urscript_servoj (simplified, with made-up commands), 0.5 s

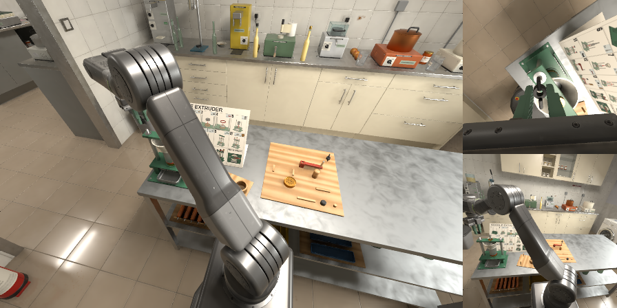R joints -59 50 44 0 86 -2, 457 525 314, 0 0 -100, 87 -49 0, 20. Torso joints 538. Base. Head 13 45. Camera -90 22 762, 69 16 -71, 23 -97 0
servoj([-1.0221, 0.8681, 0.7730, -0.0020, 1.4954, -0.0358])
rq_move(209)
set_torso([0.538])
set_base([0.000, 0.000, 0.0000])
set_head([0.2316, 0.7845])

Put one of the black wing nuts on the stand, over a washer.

servoj([-1.0229, 0.8892, 0.8342, -0.0019, 1.4140, -0.0349])
rq_move(255)
set_base([0.000, 0.000, 0.0004])
